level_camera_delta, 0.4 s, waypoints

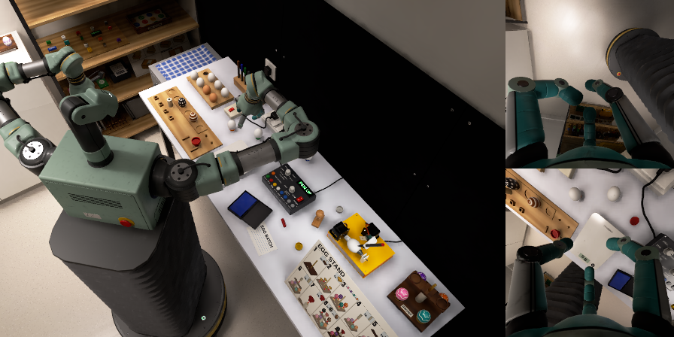R -34 1114 1048, -20 95 26, 58 33 -75, 57, tips 0 -37 146, 32 18 146, -32 18 147. L -633 1095 1073, 0 100 0, 98 0 -19, 10, tips 0 0 147, 16 -10 109, -16 -10 108. Base. Camera 1362, 0 81 58, 100 0 0

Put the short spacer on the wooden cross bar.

R501500500500500500501t500500500i501500500m499500500 L500500500500500500501t500500500i500500500m500500500 B582578500
